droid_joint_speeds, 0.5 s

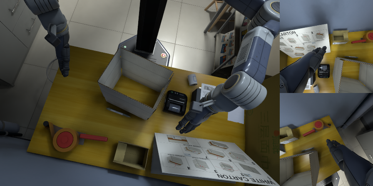R joints 47 90 -66 87 89 -101 100, 511 -183 1072, -16 64 -75, 50 -61 -62, 29, tips 55 104 74, 27 143 96, 4 153 102, -18 144 98, -40 123 85. L joints 30 102 -86 48 106 -92 52, 598 183 1071, -45 -48 -75, -73 -29 62, 29, tips 56 -104 74, 27 -144 97, 5 -153 102, -18 -145 98, -40 -123 85. Torso joints 561. Base. Camera 769 33 1645, -30 1 -95, -20 98 7

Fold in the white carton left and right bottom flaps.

[-0.08, 0.13, 0.01, 0.11, -0.17, 0.05, -0.38, 0.69, 0.000, 0.000, 0.000, 0.000, 0.000, 0.000, 0.000, 0.000, 0.000, 0.000, 0.000, 0.000, 0.000, 0.000, 0.000, 0.13, 0.06, 0.10, 0.35, -0.12, 0.24, -0.31, 0.70, 0.000, 0.000, 0.000, 0.000, 0.000, 0.000, 0.000, 0.000, 0.000, 0.000, 0.000, 0.000, 0.000, 0.000, 0.000, 0.000, 0.000, 0.000, 0.000]
